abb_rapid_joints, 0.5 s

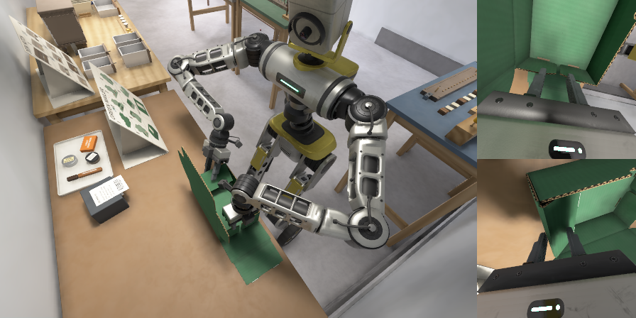R joints 71 39 -103 127 -148 70 -76, 380 -68 75, 47 22 -85, -1 97 25, 38. L joints 65 42 -79 108 -111 88 -33, 413 153 82, 4 -1 -100, -99 12 -4, 40. Torso joints 422. Base. Camera 622 378 806, -40 -47 -79, -79 62 3
T_ROB_R: MoveAbsJ [70.8,39.5,-102.8,127.5,-147.9,69.6,-76.4], vmax, fine, tool0;
T_ROB_R: g_MoveTo 38.0;
T_ROB_L: MoveAbsJ [64.6,41.9,-79.0,107.5,-111.1,88.0,-32.8], vmax, fine, tool0;
T_ROB_L: g_MoveTo 40.3;
Set_torso [421.5];
Set_base [0.0,0.0,0.0];

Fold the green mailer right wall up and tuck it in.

T_ROB_R: MoveAbsJ [69.7,30.5,-104.7,121.1,-146.0,81.4,-73.3], vmax, fine, tool0;
T_ROB_R: g_MoveTo 21.1;
T_ROB_L: MoveAbsJ [63.7,41.4,-79.7,105.4,-111.3,87.1,-34.0], vmax, fine, tool0;
T_ROB_L: g_MoveTo 42.9;
Set_torso [420.4];
Set_base [-0.1,0.0,0.0];
